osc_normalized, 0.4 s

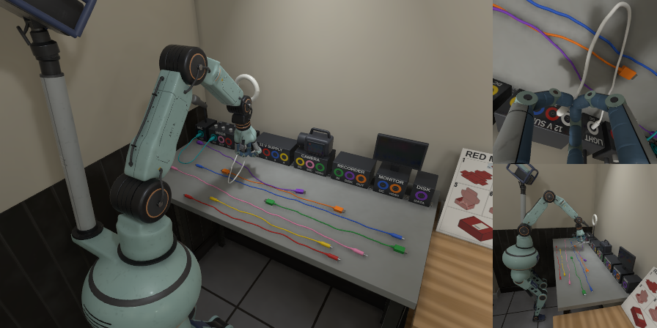R 532 8 86, 18 -2 -98, 10 100 0, 1, tips 0 -11 132, 3 4 132, -7 5 131. Base. Camera -436 -607 786, 70 46 -54, 52 -85 -4

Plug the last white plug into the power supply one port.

[0.076, 0.189, -0.170, -0.023, -0.031, 0.254, 0.81, 0.000, 0.000, 0.000, 0.000, 0.000, 0.000, 0.000, 0.000, 0.000, 0.000, 0.000, 0.000]
